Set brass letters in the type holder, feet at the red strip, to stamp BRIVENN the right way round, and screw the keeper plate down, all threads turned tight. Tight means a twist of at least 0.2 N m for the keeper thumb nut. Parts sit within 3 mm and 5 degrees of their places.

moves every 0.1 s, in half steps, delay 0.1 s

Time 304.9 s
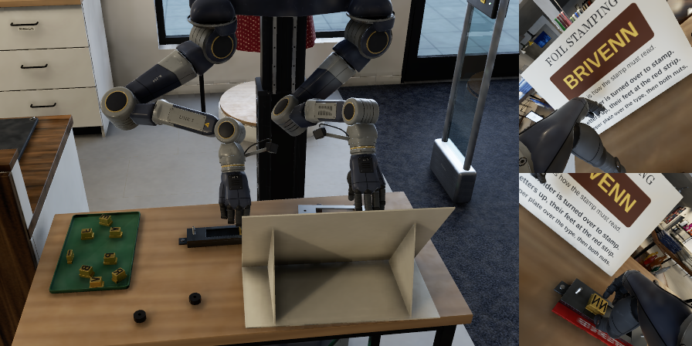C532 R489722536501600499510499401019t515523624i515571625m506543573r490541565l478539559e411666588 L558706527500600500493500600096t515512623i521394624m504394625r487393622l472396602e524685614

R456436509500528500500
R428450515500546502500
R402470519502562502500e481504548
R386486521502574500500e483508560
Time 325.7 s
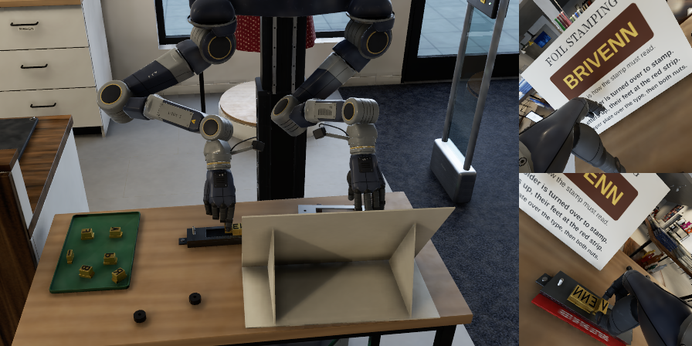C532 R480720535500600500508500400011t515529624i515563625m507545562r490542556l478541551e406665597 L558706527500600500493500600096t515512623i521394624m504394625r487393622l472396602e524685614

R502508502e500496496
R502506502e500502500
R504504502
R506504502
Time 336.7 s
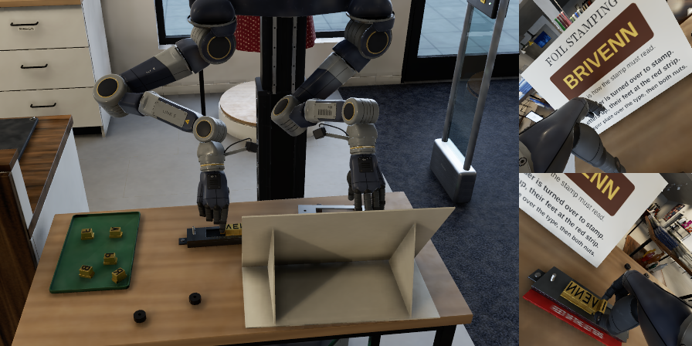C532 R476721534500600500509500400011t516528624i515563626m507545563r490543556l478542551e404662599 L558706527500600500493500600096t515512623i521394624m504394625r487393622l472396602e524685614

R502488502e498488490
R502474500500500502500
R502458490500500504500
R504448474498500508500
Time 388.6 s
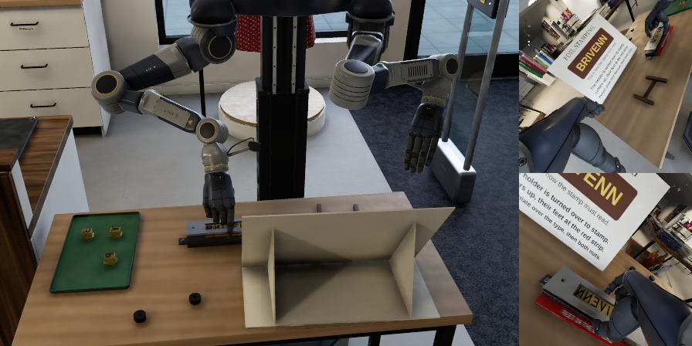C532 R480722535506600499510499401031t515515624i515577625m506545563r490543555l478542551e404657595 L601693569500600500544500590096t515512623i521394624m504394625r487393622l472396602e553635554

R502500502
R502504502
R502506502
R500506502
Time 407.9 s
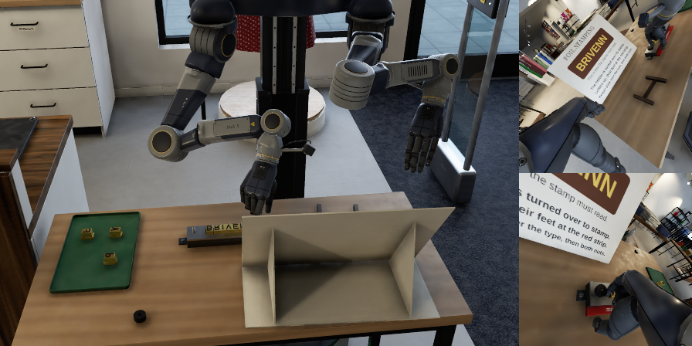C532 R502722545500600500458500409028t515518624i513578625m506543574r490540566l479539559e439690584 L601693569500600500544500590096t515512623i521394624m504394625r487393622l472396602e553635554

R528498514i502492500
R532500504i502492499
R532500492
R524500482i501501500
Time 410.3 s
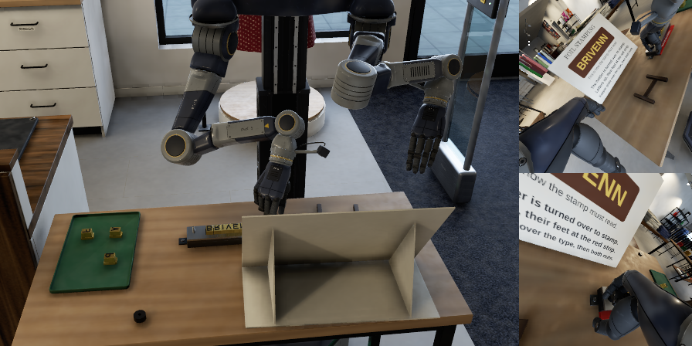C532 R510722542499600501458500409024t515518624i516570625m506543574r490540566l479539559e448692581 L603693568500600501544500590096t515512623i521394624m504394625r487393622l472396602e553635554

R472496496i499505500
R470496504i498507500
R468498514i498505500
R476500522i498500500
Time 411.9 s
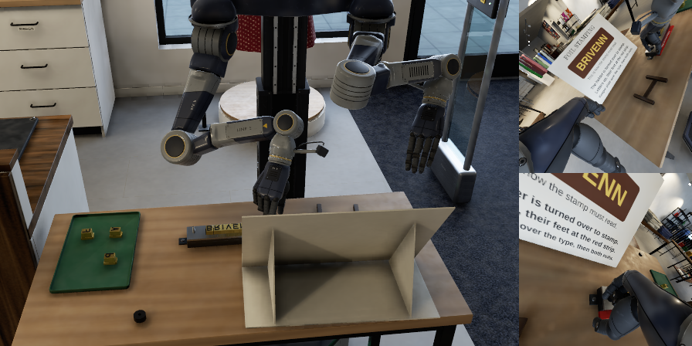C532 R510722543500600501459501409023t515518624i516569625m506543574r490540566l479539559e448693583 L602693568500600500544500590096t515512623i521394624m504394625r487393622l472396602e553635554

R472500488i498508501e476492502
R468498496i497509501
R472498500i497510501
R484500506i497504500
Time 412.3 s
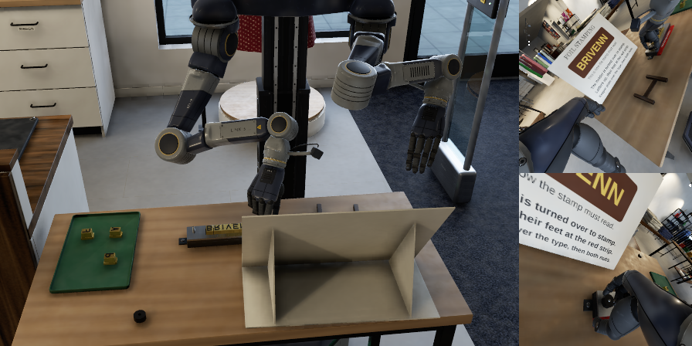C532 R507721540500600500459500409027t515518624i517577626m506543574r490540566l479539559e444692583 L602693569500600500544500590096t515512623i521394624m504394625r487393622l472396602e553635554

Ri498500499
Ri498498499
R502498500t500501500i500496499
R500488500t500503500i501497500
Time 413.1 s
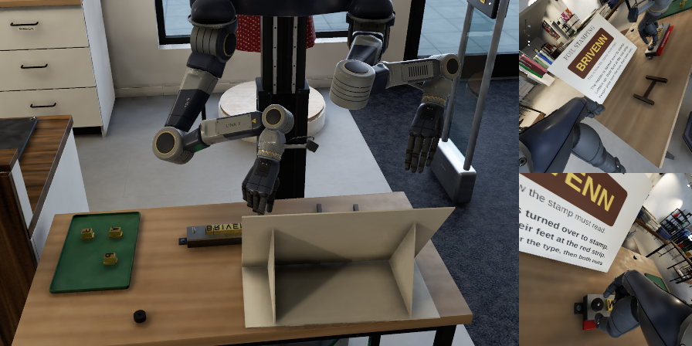C532 R502714538500600500459500409014t515528623i516570625m506543572r490540564l479539557e443690582 L602693569500600500544500590096t515512623i521394624m504394625r487393622l472396602e553635554

R435466433500492500500i499507501m500500502r500500502l500500502e448470497
R423482421500490500500t499489502r500500502e442468507
R417494417500488500500m500500501r500500501l500500501e444472517
R415498415500488500500e452474517
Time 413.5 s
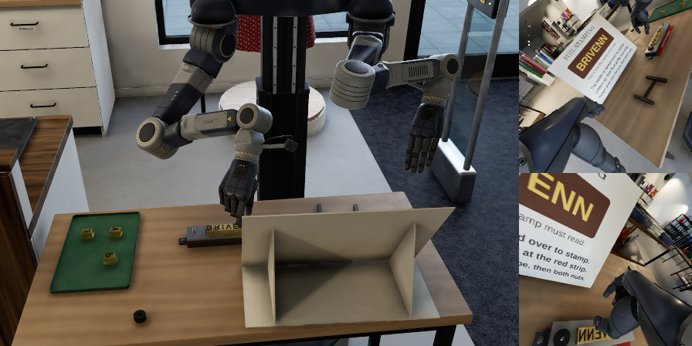C532 R488708523500600501466500406024t515520625i515574625m507543573r490540565l478539559e433684581 L601693569500600500544500590096t515512623i521394624m504394625r487393622l472396602e553635554

R417498415498490500500e460474511
R417498413498490500500e466472504
R417500413498488500500e472470498
R417500413498488500500e478470490
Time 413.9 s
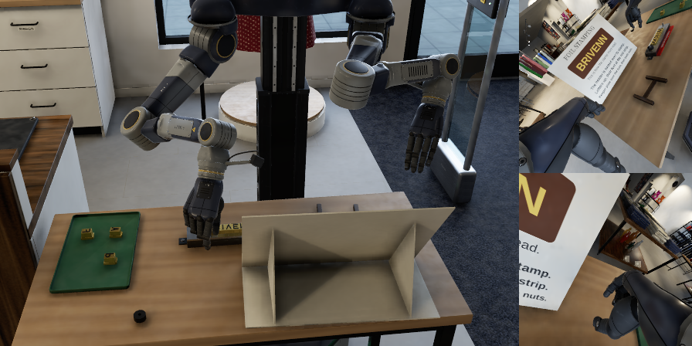C532 R469708503500600501474501403024t515520625i515574625m506543574r490540566l478539559e424678583 L601693569500600500544500590096t515512623i521394624m504394625r487393622l472396602e553635554

R415498415498490500500e484468482
R417498415498490500500e490466476
R419500413498488500500
R421508415498488500500
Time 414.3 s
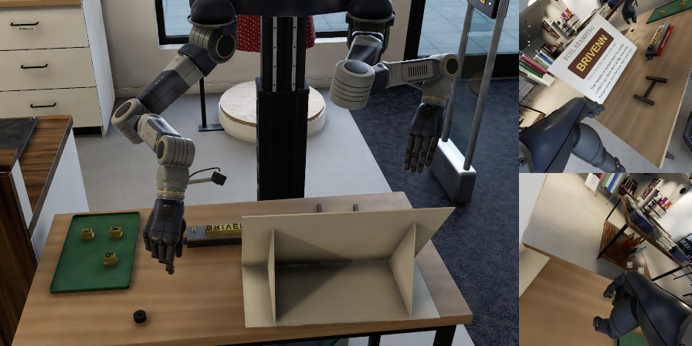C532 R450708484500600501482501402024t515520625i515574625m506543574r490540566l478539559e419671580 L601693569500600500544500590096t515512623i521394624m504394625r487393622l472396602e553635554

R427520421498490500500
R445540441498494500500
R464556464498496502500
R484558484
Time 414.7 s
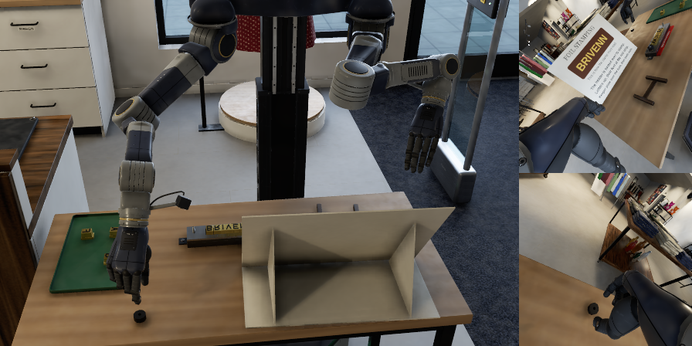C532 R436714468500600501489501401024t515520625i515574625m506543574r490540566l478539559e422665572 L601693568500600500544500590096t515512623i521394624m504394625r487393622l472396602e553635554

R498548498
R504530502
R502516502
hold
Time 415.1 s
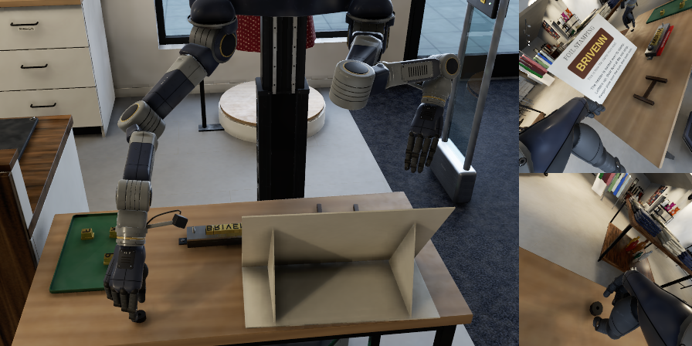C532 R434723466500600500489500401024t515520625i515574625m506543574r490540566l478539559e426668571 L601693569500600500544500590096t515512623i521394624m504394625r487393622l472396602e553635554

hold
hold
R504498504
Re498492496
hold
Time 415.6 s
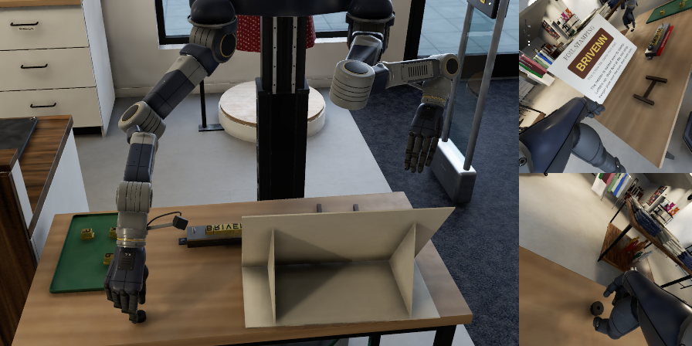C532 R434724466500600500489500401024t515520625i515574625m506543574r490540566l478539559e426668571 L601693569500600500544500590096t515512623i521394624m504394625r487393622l472396602e553635554

hold
hold
R500510502500498500500
R500522502500498498500
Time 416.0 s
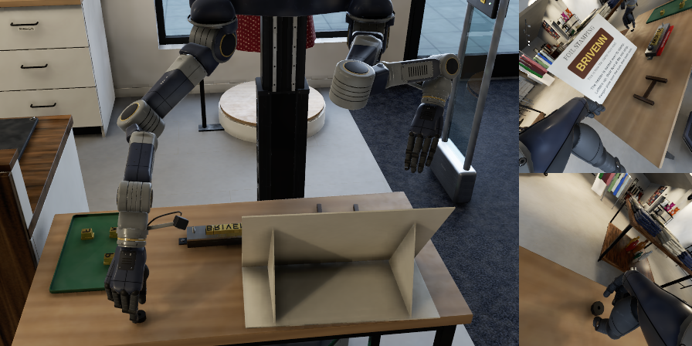C532 R434724467500600500489500401024t515520625i515574625m506543574r490540566l478539559e426667571 L601693569500600500544500590096t515512623i521394624m504394625r487393622l472396602e553635554

R502522504
R502516502
hold
hold
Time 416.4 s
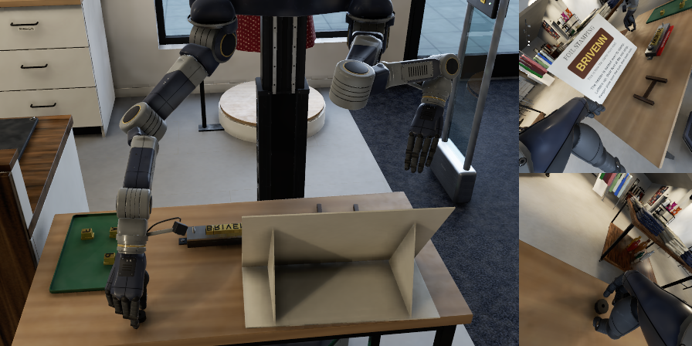C532 R434729467500600500490500400024t515520625i515574625m506543574r490540566l478539559e427669570 L601693569500600500544500590096t515512623i521394624m504394625r487393622l472396602e553635554

hold
R500498504
Rt500506500i500497500
Ri500496500
R502498502t500506500i500496500
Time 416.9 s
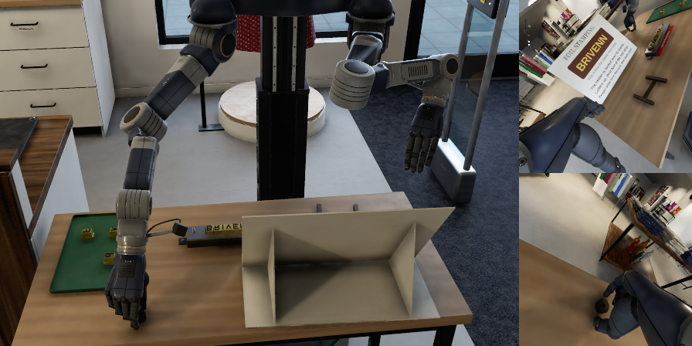C532 R434729467501600500490500400024t515520625i515574625m506543574r490540566l478539559e427669571 L601693569500600500544500590096t515512623i521394624m504394625r487393622l472396602e553635554

Rt500505500i500496500
Rt500505500i500496500
Rt500505500i500496500
Rt500505500i500496500
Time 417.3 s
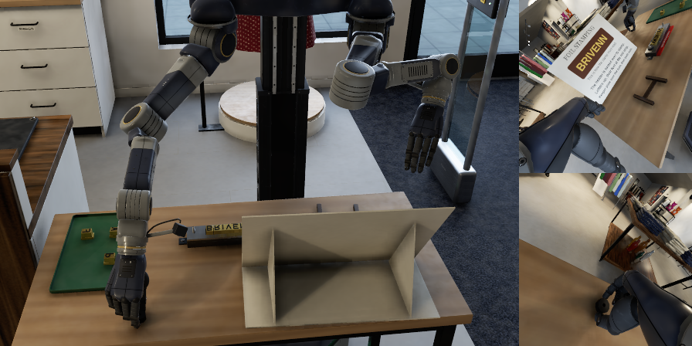C532 R434729467501600500490500400013t515528625i515569625m506543574r490540566l478539559e427669570 L601693569500600500544500590096t515512623i521394624m504394625r487393622l472396602e553635554

Rt500502500i500495500
Rt500504498i500495499r500500499
Rt500510496i501490497m500500497r500500497l501500498
Rt501515495i502487496
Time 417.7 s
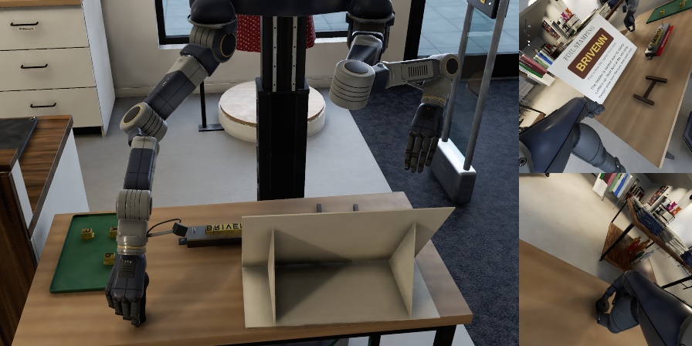C532 R434729467501600500490500400010t515530624i515566626m506543574r490540566l478539559e427669570 L601693569500600500544500590096t515512623i521394624m504394625r487393622l472396602e553635554

Rm500500497r500500497l501501497
Rm500500497r500500497
Ri502487496m500500497l501500498
Rm500500497r500500497l500500498
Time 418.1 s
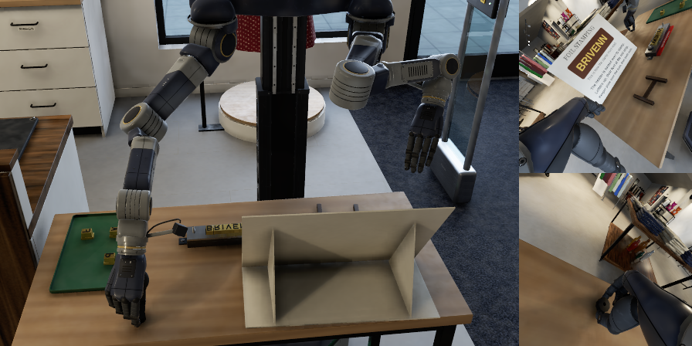C532 R434729467501600500490500400009t515531624i515566625m507543570r490540562l479540556e427669570 L601693569500600500544500590096t515512623i521394624m504394625r487393622l472396602e553635554

R502496502
R502486502m500500497r500501497l500500498
R502470502
R502446506m500500497r500501498l500501498
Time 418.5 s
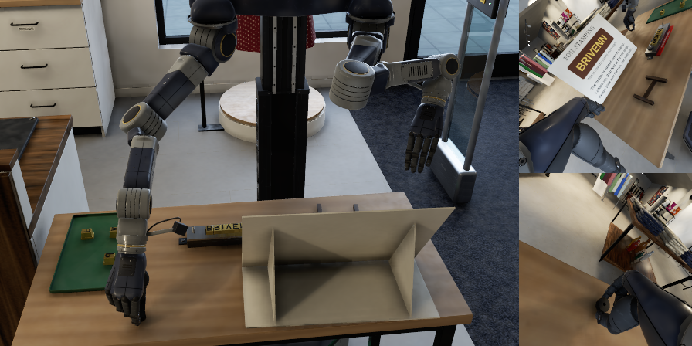C532 R434727466500600500490500400009t515531624i515566625m507543566r490540559l479540554e427669570 L601693569500600500544500590096t515512623i521394624m504394625r487393622l472396602e553635554

R504428512500496500500
R510424532500480500500
R521432558500464500500m500501499r500501499l500501498e458494539
R531454586500448500500e455506557
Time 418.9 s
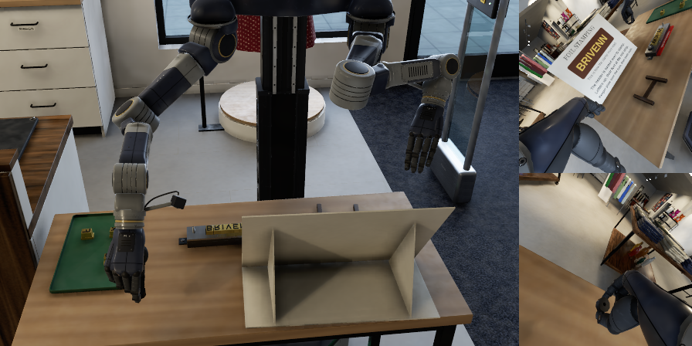C532 R436712471500600500500500400009t515531624i515566625m507543564r490541558l478541552e422666573 L601693569500600500544500590096t515512623i521394624m504394625r487393622l472396602e553635554

R537474604502436500500
R541490615502432500500t502514496m500501499r499501499
R543498617502428498500
R543500617502426498500e485520560
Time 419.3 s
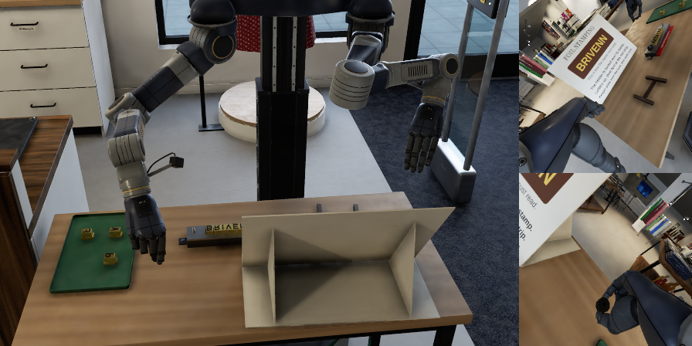C532 R442707491499600499540500408009t515531624i515566625m507544563r490542557l478542551e414670588 L601693569500600500544500590096t515512623i521394624m504394625r487393622l472396602e553635554

R543500617502428498500e487514554
R543502617502428498500e493512546
R541504613502430498500e498512538
R535516594502442498500e502514530
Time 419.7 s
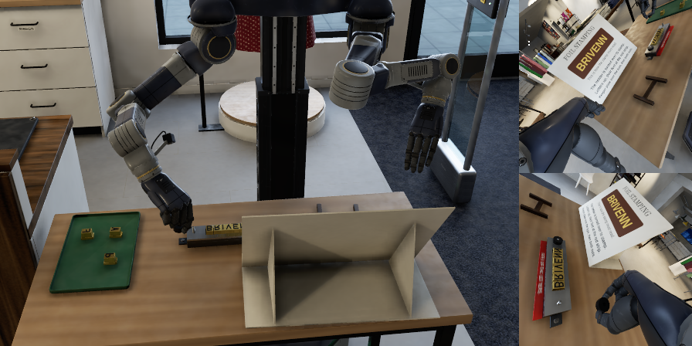C532 R452708519500600499585500448010t516531624i515566625m507545563r489542556l478542551e411674601 L601692569500600500544500590096t515512623i521394624m504394625r487393622l472396602e553635554

R527528570502456498500e506514524
R517534544502472500500
R510532524502486500500
R504522512
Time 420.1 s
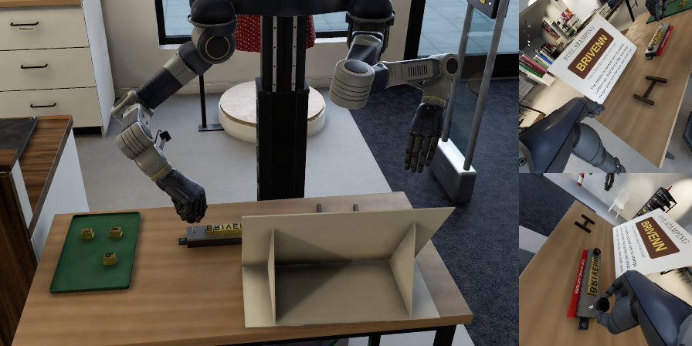C532 R457714532500600500597500474010t516531624i515566625m507545563r489542556l478542551e412678608 L601693569500600500544500590096t515512623i521394624m504394625r487393622l472396602e553635554

R502512504
hold
R502500502
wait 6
R502500502
R502502502498498498500
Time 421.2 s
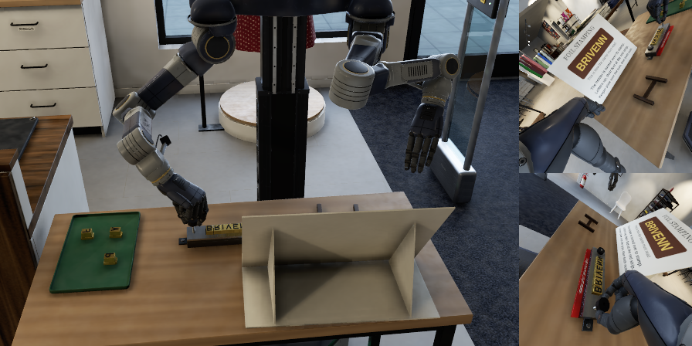C532 R457716533501600501597499475010t516531624i515566625m507545563r489542556l478542551e413679609 L601693569500600500544500590096t515512623i521394624m504394625r487393622l472396602e553635554

R502504502
R500504502
R502506502
R502508502
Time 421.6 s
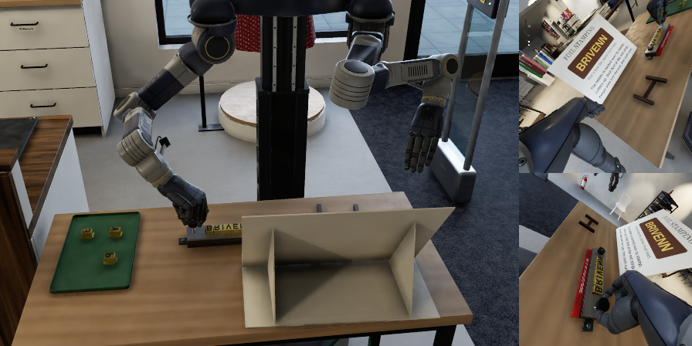C532 R457717533502600500597498476010t516531624i515566625m507545563r489542556l478542551e414680609 L601693569500600500544500590096t515512623i521394624m504394625r487393622l472396602e553635554

R502508502
R500508502
R500508502
R500508502
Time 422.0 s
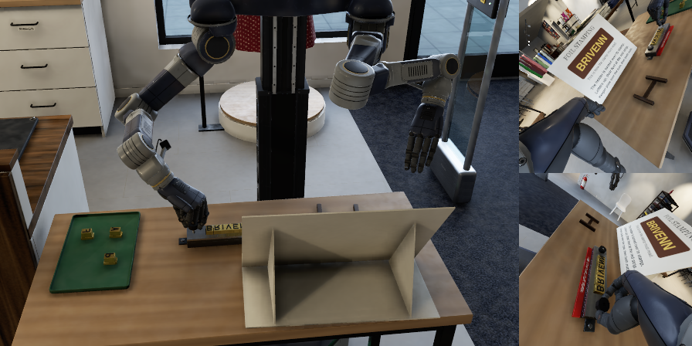C532 R457719533502600500597498476010t516531624i515566625m507545563r489542556l478542551e414681609 L601693569500600500544500590096t515512623i521394624m504394625r487393622l472396602e553635554

R502508504
R502506504
R502504502
hold
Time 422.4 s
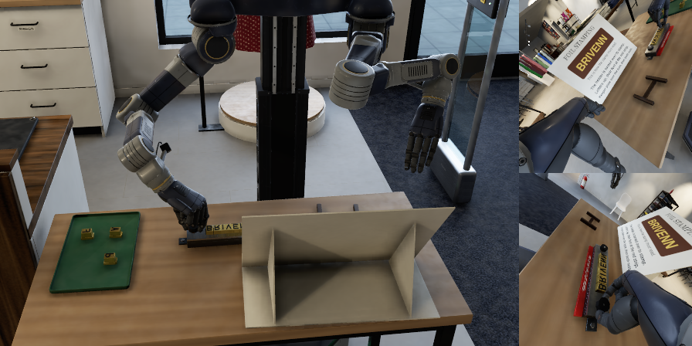C532 R457721533502600500597498476010t516531624i515566625m507545563r489542556l478542551e415681610 L601693569500600500544500590096t515512623i521394624m504394625r487393622l472396602e553635554

hold
R500502502500518500500
R500502502500538500500
R500502504500556502500e519526550
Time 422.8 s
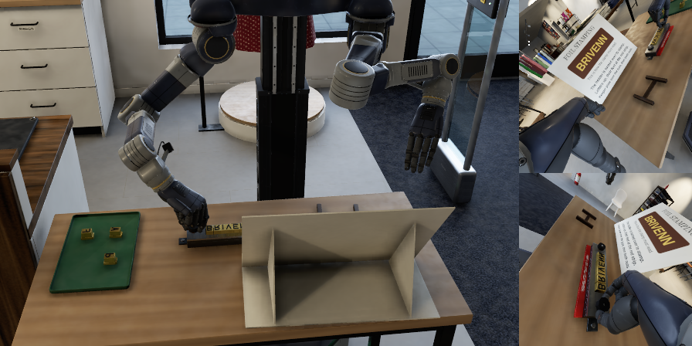C532 R457721533502600500596498471010t515531624i516566625m507545563r489542556l478542551e416682611 L601693569500600500544500590096t515512623i521394624m504394625r487393622l472396602e553635554

R502502504500572502500
R502502504500580500500
R502502504500580500500
R502502504500580500500
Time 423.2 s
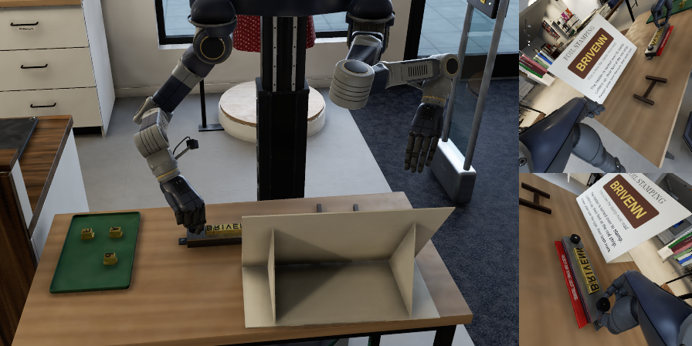C532 R457721533501600499564499423009t515531624i516566625m507545563r489542556l478542551e423690624 L601693569500600500544500590096t515512623i521394624m504394625r487393622l472396602e553635554

R502502504500578500500
R502500502500564500500e558528517
R500500502500546500500e518506506
R500500502500526500500
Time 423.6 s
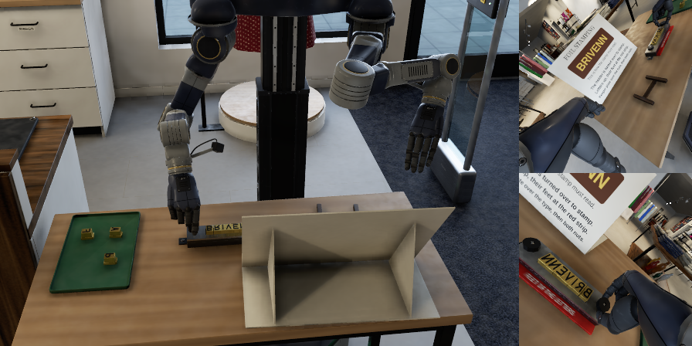C532 R458721533501600499521498402009t514531624i516566625m507545563r489542556l478542551e437698631 L602693569500600500544500590096t515512623i521394624m504394625r487393622l472396602e553635554

hold
hold
R490502510502500502500t502509498i501490498e478488506
R478502520504500502500t500503499i500497499e444466513
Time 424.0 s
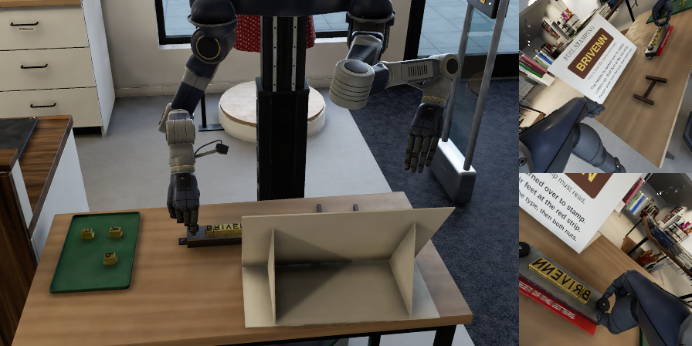C532 R457721534501600499510499401009t515532624i515566625m507545563r489542556l478542551e438698631 L601693569500600500544500590096t515512623i521394624m504394625r487393622l472396602e553635554

R474502530t499498500i500499500e406434521
R478502536t498495500i501498499e394414523
R493502540t499493501i501498500e412416517
R508500538t499494500i501500499e438430511
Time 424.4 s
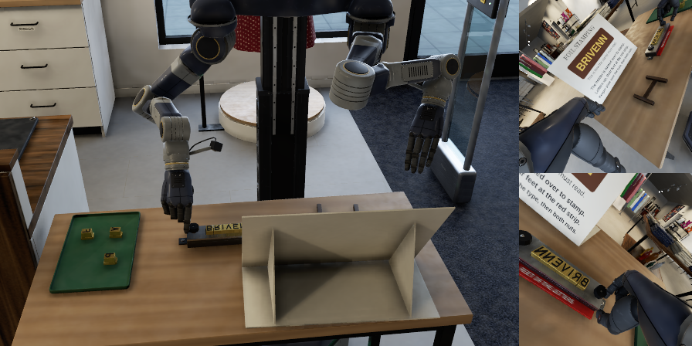C532 R453722539499600500510500400013t515531623i515572626m507545563r489542556l478542551e421686635 L601693568500600500544500590096t515512623i521394624m504394625r487393622l472396602e553635554

R520498528t500490501i501504500m500499505r500500503l501498504e468458504
R530498518t500491501i501505500m500499506r500499504l500499503e488486496
R536498506i502506500m500500506r501498507l501498506e494500484
R538500496i502508500m500500506l500499503e494504472
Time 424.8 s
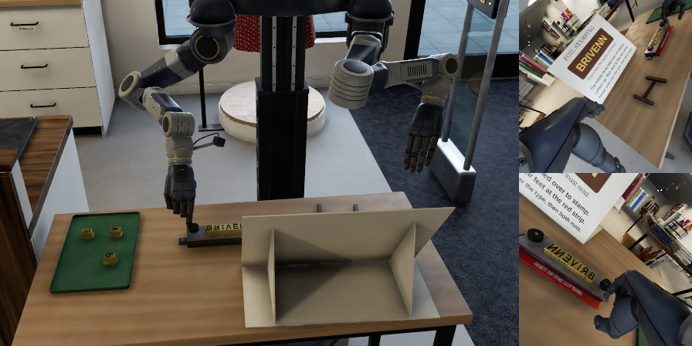C532 R455722544499600500509500400022t515521625i514571625m507544568r490542559l478540554e412676637 L601693569500600500544500590096t515512623i521394624m504394625r487393622l472396602e553635554

R532502484i501511501m500500505r500501503l500500502e492502462
R520502474i500514502m500499504r500500502l500500502e493500456
R504502470i500515501r500500502
R490502472i499512500r500499502
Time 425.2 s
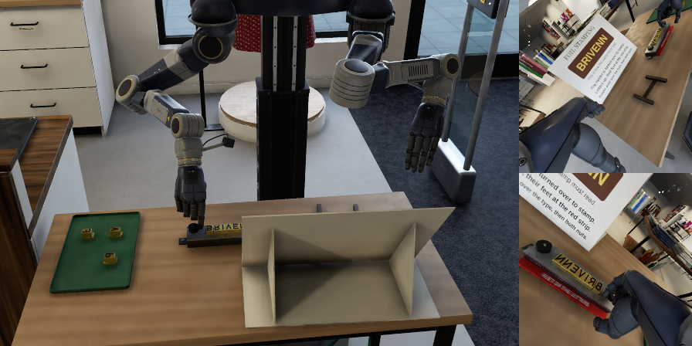C532 R461722541500600500510500401026t515519625i517576626m507543573r490541564l478540557e411676631 L602693569500600500544500590096t515512623i521394624m504394625r487393622l472396602e553635554

R482498480l501500502
R478496490i498498500
R478498500i499492500
R478498508i499491500
